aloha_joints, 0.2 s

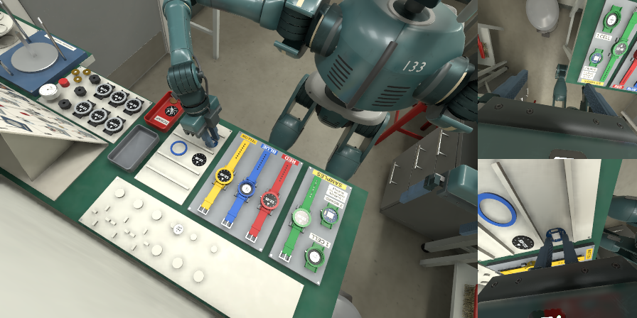R joints 98 79 -105 120 -76 71 -55, 361 -281 13, -2 34 -94, -100 -3 1, 20. L joints 106 60 -77 123 -69 107 -113, 343 232 179, 0 0 -100, 0 -100 0, 110. Torso joints 296. Base. Camera 676 -68 622, -44 -17 -88, -51 85 9
[1.842, 1.043, -1.351, 2.144, -1.196, 1.869, -1.968, 1.00, 1.708, 1.385, -1.833, 2.097, -1.328, 1.246, -0.955, 0.18, 0.296, 0.000, 0.000, 0.000]

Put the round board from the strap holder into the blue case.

[1.842, 1.042, -1.351, 2.143, -1.196, 1.869, -1.968, 1.00, 1.700, 1.383, -1.837, 2.093, -1.333, 1.237, -0.959, 0.18, 0.296, 0.000, 0.000, 0.000]
